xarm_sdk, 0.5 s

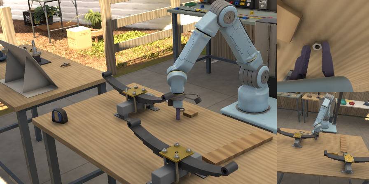R 478 -100 19, 1 0 -100, 68 74 1, 26. Camera 1645 1115 824, -57 -73 -37, -77 64 -7
arm.set_servo_cartesian([477.7, -100.3, 18.9, 179.6, 0.2, 137.3])
arm.set_gripper_position(307)

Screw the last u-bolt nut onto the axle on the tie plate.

arm.set_servo_cartesian([476.9, -100.8, 13.5, 179.6, 0.2, 137.4])
arm.set_gripper_position(0)
